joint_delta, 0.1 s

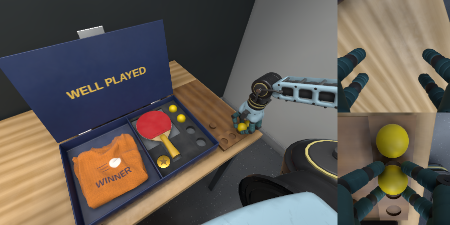R joints 69 105 -96 109 -94 63 4, 304 -516 848, 1 0 -100, -100 -1 -1, 19, tips 19 -19 130, 19 16 131, -19 16 130, -19 -18 130. L joints 84 75 -80 122 91 -94 18, 396 286 991, 0 0 -100, -87 50 0, 69, tips 19 43 131, 19 -42 131, -19 -43 131, -19 43 131. Torso joints 706. Base. Head -32 49. Camera 119 -42 1403, 56 -34 -75, -52 -85 0

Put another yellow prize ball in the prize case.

R509517527516511536497485t500502499i500496499m500497499r500504499 L500500500500500500500501t500500500i500500500m500500500r500500500 B500500500 E501500
